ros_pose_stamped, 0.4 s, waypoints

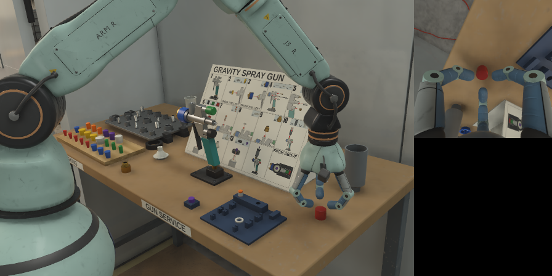R 437 -293 814, 0 1 -100, -6 100 1, 34, tips 0 -25 133, 22 13 132, -22 13 133. Base. Camera -231 -690 1268, 62 70 -35, 73 -68 -7
pose: {position: {x: 0.4373, y: -0.2927, z: 0.8144}, orientation: {x: -0.031, y: 1.000, z: 0.003, w: 0.001}}
gripper: {position: 0.0345}
thumb: {thumb_x: 0.0000, thumb_y: -0.0252, thumb_z: 0.1326}
index: {index_x: 0.0216, index_y: 0.0129, index_z: 0.1324}
middle: {middle_x: -0.0219, middle_y: 0.0126, middle_z: 0.1329}
base: {forward: 0.0000, left: 0.0000, turn_left: 0.000}

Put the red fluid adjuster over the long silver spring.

pose: {position: {x: 0.4377, y: -0.2946, z: 0.7910}, orientation: {x: -0.031, y: 1.000, z: 0.003, w: 0.001}}
gripper: {position: 0.0188}
thumb: {thumb_x: 0.0000, thumb_y: -0.0172, thumb_z: 0.1326}
index: {index_x: 0.0146, index_y: 0.0089, index_z: 0.1324}
middle: {middle_x: -0.0169, middle_y: 0.0096, middle_z: 0.1329}
base: {forward: 0.0000, left: -0.0001, turn_left: 0.000}
